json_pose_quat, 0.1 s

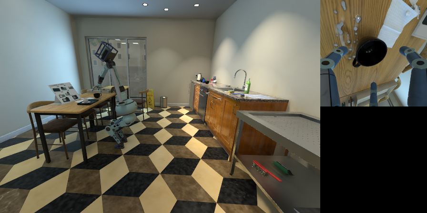R 416 -213 120, 41 -15 -90, 86 -28 43, 132, tips 0 -74 146, 64 37 147, -64 37 147. Base. Camera -691 1984 493, 2 -96 -27, -100 -3 2
{"arm": {"position": [0.416, -0.213, 0.120], "rotation": [0.183, 0.791, 0.570, 0.125], "gripper": 0.132, "thumb": [0.000, -0.074, 0.146], "index": [0.064, 0.037, 0.147], "middle": [-0.064, 0.037, 0.147]}, "base": [0.000, 0.000, 0.000]}

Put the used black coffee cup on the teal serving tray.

{"arm": {"position": [0.419, -0.214, 0.113], "gripper": 0.133, "thumb": [0.000, -0.073, 0.146], "index": [0.064, 0.037, 0.146], "middle": [-0.064, 0.037, 0.146]}}
